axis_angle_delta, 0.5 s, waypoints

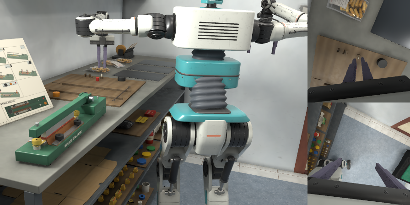R 360 -399 197, 0 0 -100, -13 -99 0, 128. L 395 489 80, -1 0 -100, 12 -99 0, 18. Base. Camera -1338 414 428, 95 -12 -30, -11 -99 5

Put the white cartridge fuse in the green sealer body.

right position: 0.0 0.0 0.0
left position: 0.0 0.0 -3.9; rotation: 0.35 -0.78 -0.51 0.7
base: 0.0 0.0 0.0
